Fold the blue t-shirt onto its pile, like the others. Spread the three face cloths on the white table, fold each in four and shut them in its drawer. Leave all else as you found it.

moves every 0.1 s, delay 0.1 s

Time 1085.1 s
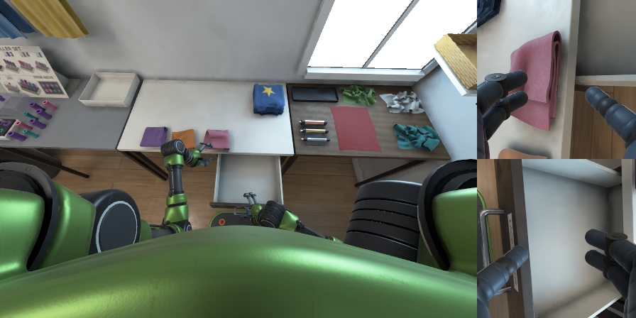C565 R509697286465574558501439579057t500462646i512536647m488536647e601634222 L458694351553563557498568427057t500538645i512463647m488464647e443652247 E500566

R487488552504494507500 L500502507
R487491552504495508500 L500502508497501500500
R487493551504495508500 L500502508
R487495548503496506500 L501502507497500500500
R487497545501497504500 L501502507497500500500
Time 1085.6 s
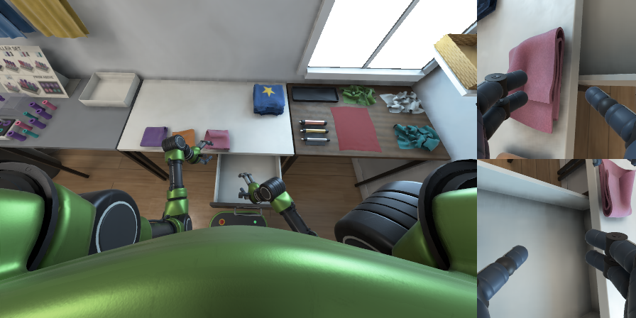C565 R502693309452566558502434575057t500462646i512537647m488536647e575642215 L458696354553565554498565424057t500538645i512463647m488464647e443652252 E500566

R486499543 L500501507
R486500542498499501500 L500502507498500500500
R485500541497500501500 L500501507498500500500
R485501542496500500500 L501501507497500500500
R484502542496500500500 L500502506497500500500
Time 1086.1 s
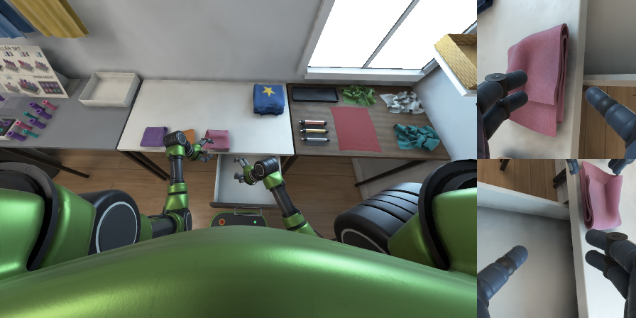C565 R496693329448565555502436577057t500462646i512537647m488536647e562650231 L458697358554567551498562421057t500538645i512463647m488464647e442652257 E500566

R484503542497500500500 L500501507498500500500
R484504540497501500500 L500502506498501500500
R484504538497501500500 L501501506498501500500
R485505534497500500500 L501501505498500500500
R487505531 L501501504498500500500
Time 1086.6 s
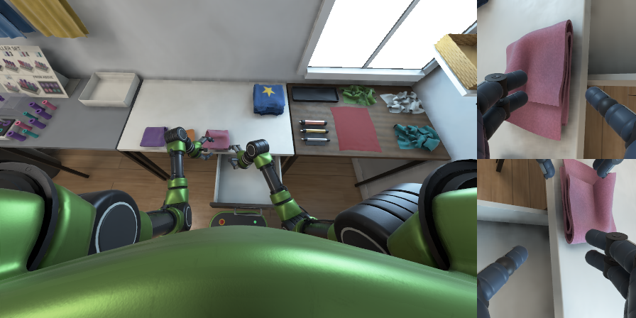C565 R488695348449568552502440580057t500462646i512537647m488536647e552652252 L458698361554569548497559419057t500538645i512463647m488464647e441651262 E500566

R489505528498500500500 L500501504498500500500
R490505525498500500500 L500500504
R491505521498500500500 L500500503499500500500
R492505517 L501500502
R494503513499500500500 L501500501499500500500
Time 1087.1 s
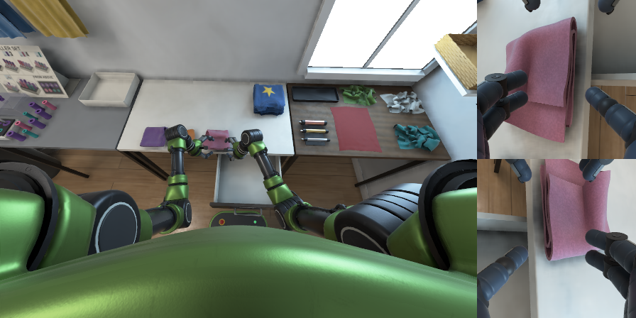C565 R483698360448570549502443582057t500462646i512537647m488537647e547650266 L458698363554570547497557418057t500538645i512463647m488464647e441651265 E500566

R496502509
R498501505
L500499500
hold
hold
hold
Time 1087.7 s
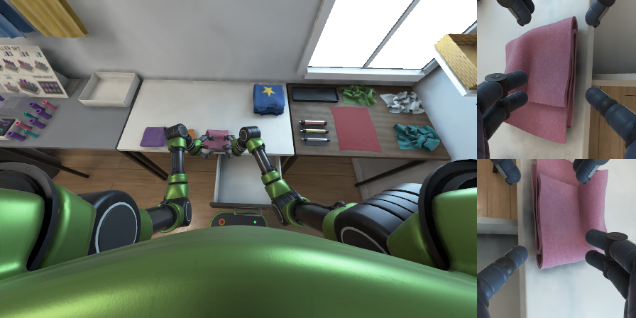C565 R482699363448570549502444583057t500462646i512537647m488536647e544649271 L458699363554570546497556417057t500538645i512463647m488464647e441650266 E500566

R500501500499500500500 L501501499499500500500
R500503500 L501503500
R500506500497500500500 L501506501497500500500
R500508500496500500500 L500508501496500500500
R500509501496500500500 L500509501496500500500
R501509501496500500500 L500509501496500500500
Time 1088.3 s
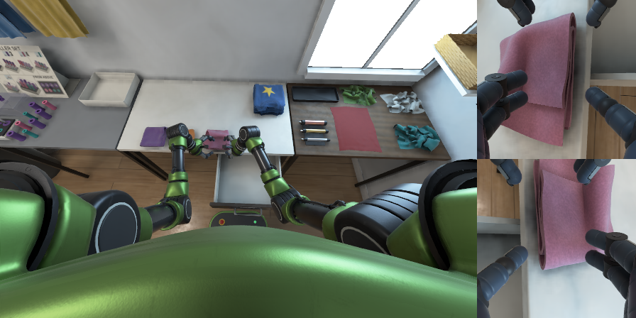C565 R482701363448572546502447585057t500462646i512537647m488536647e544649273 L459701364554572543498553415057t500538645i512463647m488464647e440650268 E500566

R501509501496500500500 L500509501496500500500
R500509500495500500500 L501509501495500500500
R500510500495500500500 L501510501495500500500
R500509501496500500500 L500509501496500500500
R500507501497500501500 L500507501497500501500
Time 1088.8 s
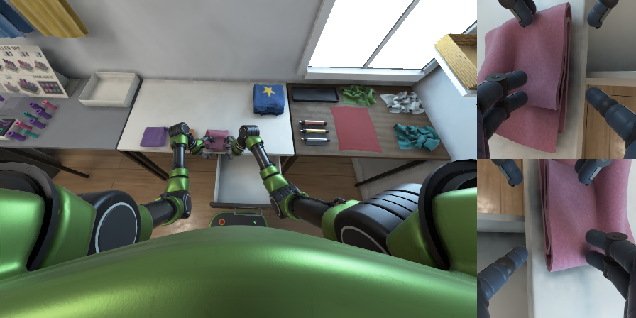C565 R481706364448575541502454589057t500462646i512537647m488536647e543647276 L459706364554575538498546411057t500538645i512463647m488464647e440649273 E500566

R500505500 L500505500498500501500
R500503499499500500500 L501503500
L501501499499500500500
hold
hold
